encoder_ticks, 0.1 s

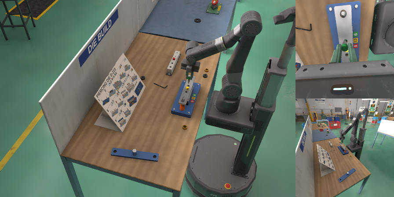R joints -10 4 118 -1 58 -80, 326 -21 171, 0 -1 -100, -100 0 0, 17. Torso joints 475. Base. Camera 82 1444 1493, 24 -65 -72, -95 -32 -2
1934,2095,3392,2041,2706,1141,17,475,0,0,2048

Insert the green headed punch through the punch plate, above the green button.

1920,2097,3406,2045,2691,1155,0,475,0,0,2048
